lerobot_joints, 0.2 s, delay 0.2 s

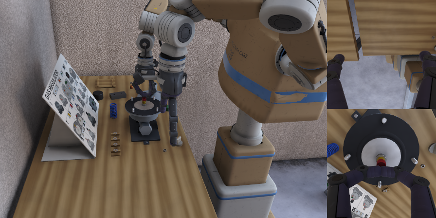R joints 106 16 -115 95 -68 13 33, 403 -165 155, 0 0 -100, -72 70 0, 0, tips 0 -7 129, 0 4 130. L joints 137 31 -127 99 -75 36 -120, 398 295 320, 0 0 -100, 0 -100 0, 126, tips 0 75 146, 0 -74 147. Torso joints 549. Base. Camera 531 902 714, -17 -85 -49, -98 16 5
{"right_j1.pos": 106.1, "right_j2.pos": 15.7, "right_j3.pos": -115.4, "right_j4.pos": 94.9, "right_j5.pos": -67.6, "right_j6.pos": 12.8, "right_j7.pos": 32.6, "right_grip.pos": 0, "right_thumb_x.pos": 0.0, "right_thumb_y.pos": -6.7, "right_thumb_z.pos": 129.0, "right_index_x.pos": 0.0, "right_index_y.pos": 3.6, "right_index_z.pos": 129.5, "left_j1.pos": 137.0, "left_j2.pos": 31.2, "left_j3.pos": -126.8, "left_j4.pos": 99.2, "left_j5.pos": -74.8, "left_j6.pos": 36.2, "left_j7.pos": -119.9, "left_grip.pos": 100, "left_thumb_x.pos": 0.0, "left_thumb_y.pos": 74.6, "left_thumb_z.pos": 146.0, "left_index_x.pos": 0.0, "left_index_y.pos": -74.0, "left_index_z.pos": 146.6, "t1.pos": 549.0, "forward.pos": 0.0, "left.pos": 0.0, "turn_left.pos": 0.0}

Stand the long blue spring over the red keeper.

{"right_j1.pos": 106.9, "right_j2.pos": 16.1, "right_j3.pos": -115.0, "right_j4.pos": 95.4, "right_j5.pos": -68.1, "right_j6.pos": 13.3, "right_j7.pos": 32.7, "right_grip.pos": 0, "right_thumb_x.pos": 0.0, "right_thumb_y.pos": 0.3, "right_thumb_z.pos": 123.4, "right_index_x.pos": 0.0, "right_index_y.pos": -8.9, "right_index_z.pos": 120.0, "left_j1.pos": 136.9, "left_j2.pos": 31.2, "left_j3.pos": -126.8, "left_j4.pos": 99.2, "left_j5.pos": -74.8, "left_j6.pos": 36.2, "left_j7.pos": -119.9, "left_grip.pos": 100, "left_thumb_x.pos": 0.0, "left_thumb_y.pos": 74.6, "left_thumb_z.pos": 146.0, "left_index_x.pos": 0.0, "left_index_y.pos": -74.0, "left_index_z.pos": 146.6, "t1.pos": 549.2, "forward.pos": 0.0, "left.pos": 0.0, "turn_left.pos": 0.0}
